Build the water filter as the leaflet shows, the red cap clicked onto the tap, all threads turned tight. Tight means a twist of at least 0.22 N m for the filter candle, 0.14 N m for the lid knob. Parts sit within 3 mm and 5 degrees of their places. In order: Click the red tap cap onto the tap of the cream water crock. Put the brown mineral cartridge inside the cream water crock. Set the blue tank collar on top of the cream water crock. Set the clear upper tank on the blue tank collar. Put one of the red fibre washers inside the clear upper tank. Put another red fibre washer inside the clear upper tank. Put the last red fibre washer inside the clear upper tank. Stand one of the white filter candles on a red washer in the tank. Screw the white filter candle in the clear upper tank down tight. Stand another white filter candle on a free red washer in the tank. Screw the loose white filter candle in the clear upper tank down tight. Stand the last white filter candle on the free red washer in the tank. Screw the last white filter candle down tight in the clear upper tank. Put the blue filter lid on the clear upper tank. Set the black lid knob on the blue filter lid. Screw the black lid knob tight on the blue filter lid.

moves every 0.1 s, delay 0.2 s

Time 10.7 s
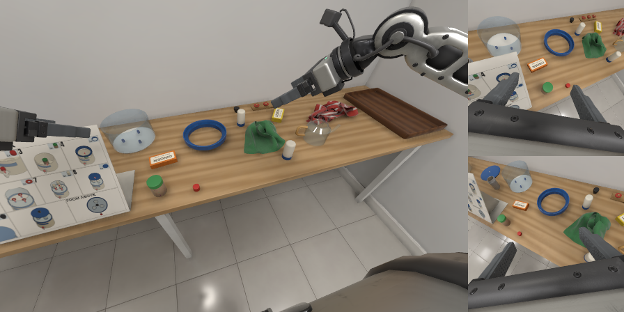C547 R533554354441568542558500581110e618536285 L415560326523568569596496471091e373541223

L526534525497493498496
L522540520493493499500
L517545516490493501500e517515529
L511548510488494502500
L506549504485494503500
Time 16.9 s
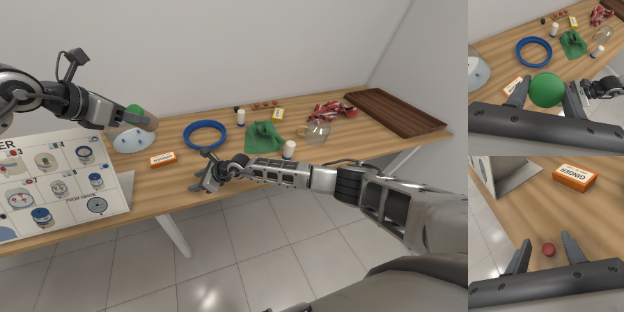C547 R463633342424563518523500597052e567579302 L440566348541566563584500445051e385552252

R501518499
R501513500
R500507500
hold
R500501500
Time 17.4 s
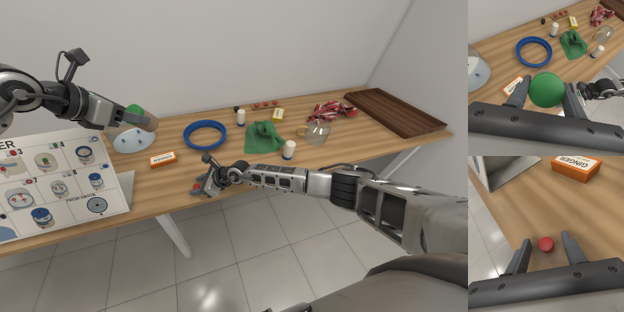C547 R463641342424563518523500597052e565581300 L440566348541566563584500445051e385552252

hold
R500500500500500500460
R501500500500500500460
R501500500500500500462
hold
hold
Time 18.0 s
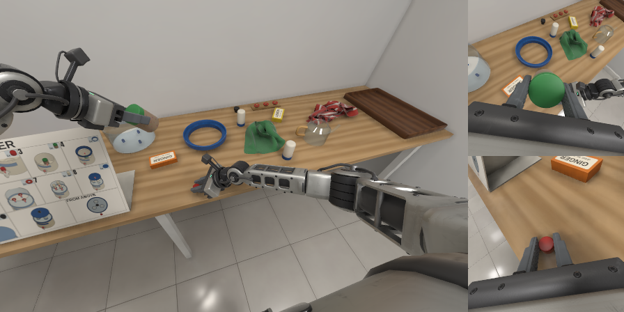C547 R463641342424563518523500597025e565581300 L440566348541566563584500445051e385552252

hold
R500486500 L501483500
R500471500500501500500 L501468500
R504458504500502500500 L501471500e499485506
R509451508500503500500 L500484500
R512449511499503499500e518478511 L499492500
R514449512499502499500
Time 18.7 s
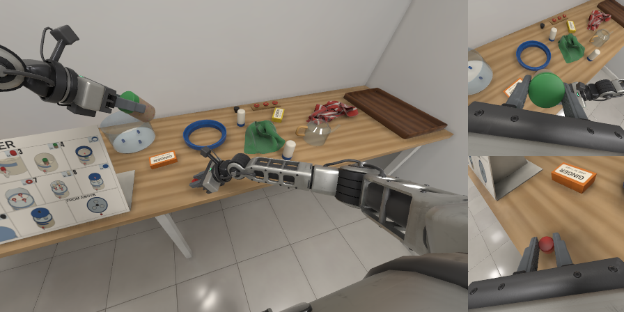C547 R464630343425563520525499597025e569578302 L440557348541566563584500445051e385548254

R514449512500502500500
R514450512500503500500
R515450512500503500500
R515450512500502500500
R514450513500502499500
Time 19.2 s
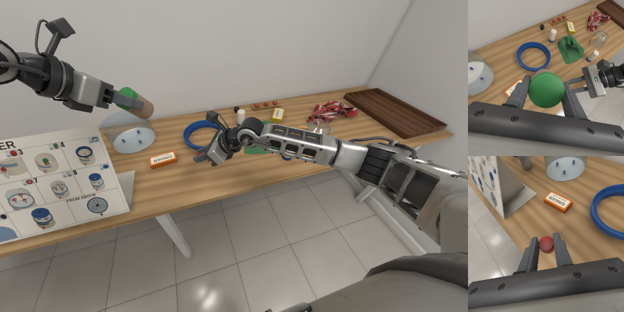C547 R472602349427564524530500595025e578567307 L440555348541566563584500445051e385547255

R514450513499503499500
R515450512499503500500
R515450512500503500500
R515450513
R514453512500502499500
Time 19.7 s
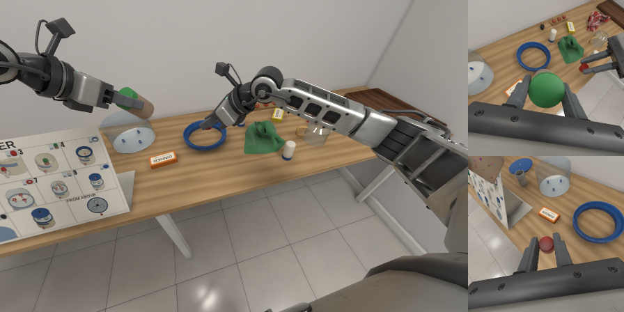C547 R480575356428565527535500594025e583555311 L440555348541566563584500445051e385547255

R511470509500503499500
R507488507500503500500
R504497504
hold
hold
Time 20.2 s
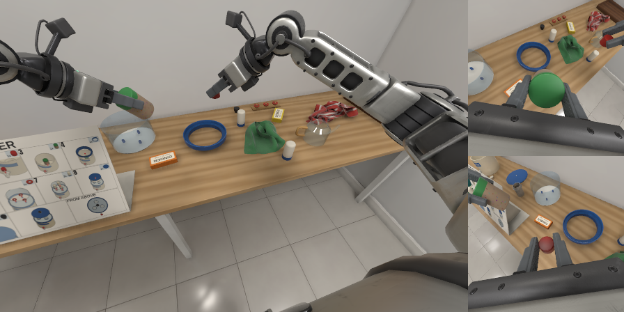C547 R487555361431565530540500592025e584546313 L440555348541566563584500445051e385547255

hold
B500500501
B501500506
B502500512
B503500518
B504500524
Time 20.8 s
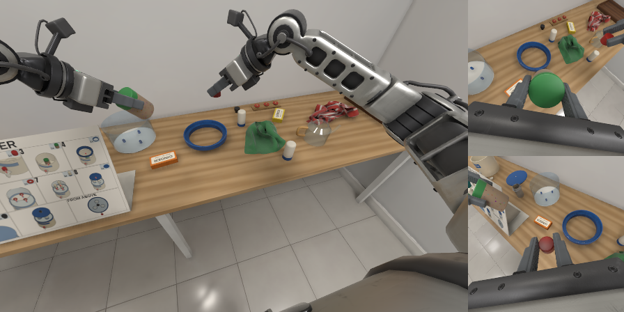C547 R487555362430565530540500592025e584546313 L440555348541566563584500445051e385547255

R499500500 B506500530
B507500536
L499500500 B507500542
B508501547
B509501552
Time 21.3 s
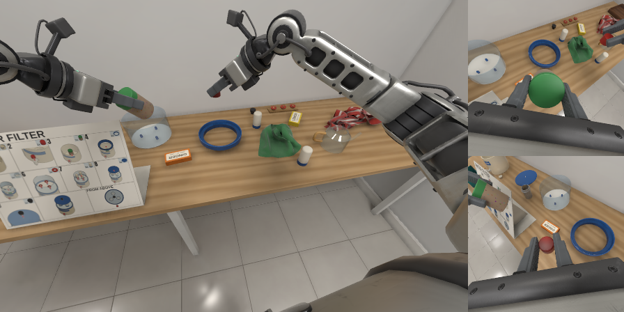C547 R487555362430565530540500592025e584546313 L440555348541566563584500445051e385547254

R499500500 B510501557
R499500500 B511500561
L500499499 B511500565
B512501569
L499499499 B513501573
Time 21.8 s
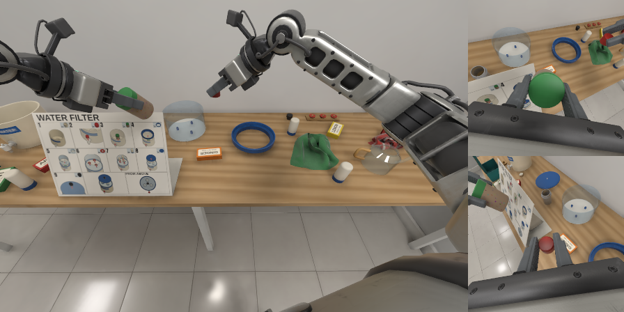C547 R487555362430565530540500592025e582546316 L440555348541566563584500445051e384547252

B513501576
B513501578
R500499499 B514501580
B515501582
B515501583
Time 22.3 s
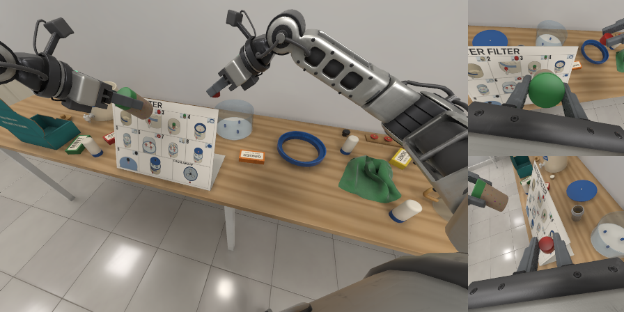C547 R487555362430565530540500592025e584546313 L439555348541566563584500445051e385547254

B514501584
B514501584
B515501584
B515501584
L500500500 B514501583
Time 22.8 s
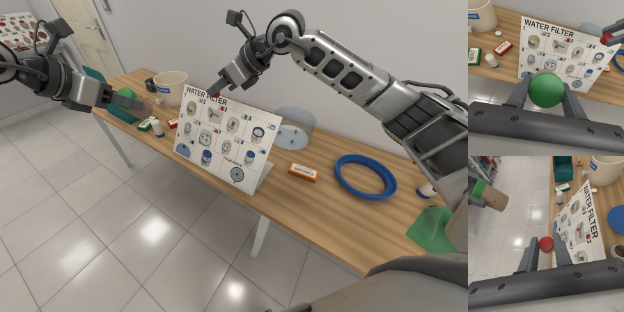C547 R487555362430565530540500592025e584546313 L439555348541566563584500445051e385547254

B514501581
B514501578
R500500500 B513501576
B513501573
B512501570
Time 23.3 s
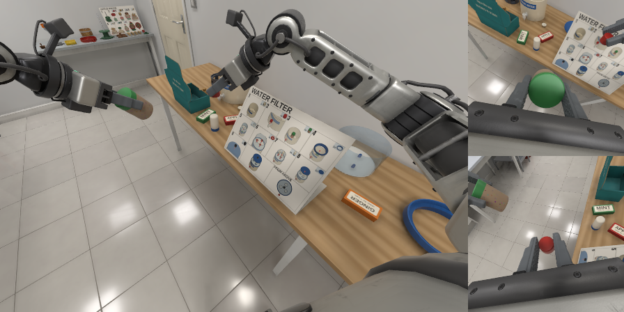C547 R487555362430565530540500592025e584546313 L439555348541566563584500445051e385547254

B512501566
B511501563
B510501558
B509500553
R501500499 L501499500 B508500548
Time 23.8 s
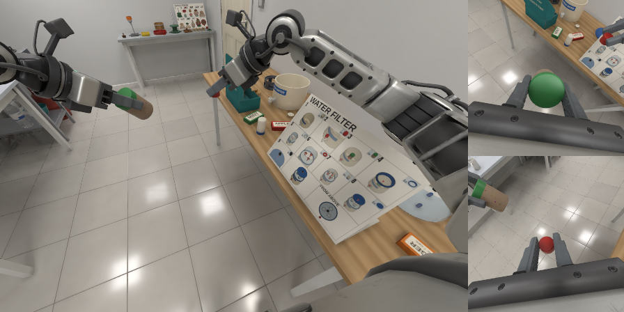C547 R487555362430565530540500592025e584546313 L439555348541566563584500445051e385547254

R502500500 B508500543
B507500538
B506500532
B504500526
L501499500 B503500520
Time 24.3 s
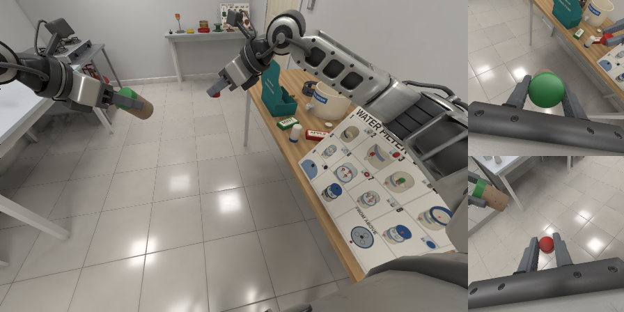C547 R487555362430565530540500592025e584546313 L440555348541566563584500445051e385547254

B502500513
R501500500 L501499500 B501500507
B502500502
B505500499
B509500496
